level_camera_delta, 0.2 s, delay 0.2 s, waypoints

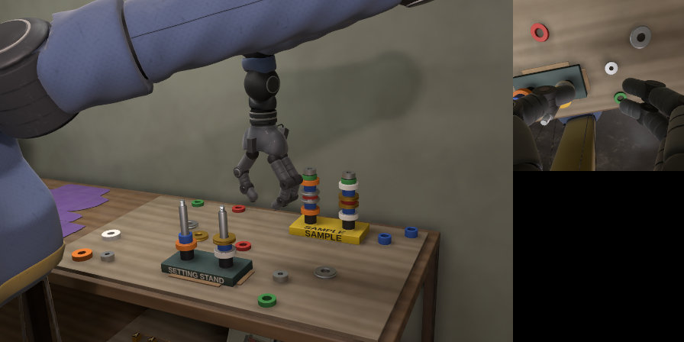R 4 413 1144, 0 100 -2, 75 -1 -66, 58, tips 0 -41 166, 15 39 168, -15 40 168. Base. Camera 612, -1 29 96, 100 5 0

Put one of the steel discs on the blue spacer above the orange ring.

R579554493500502499499t500500500i500500500m500500500 B500500500
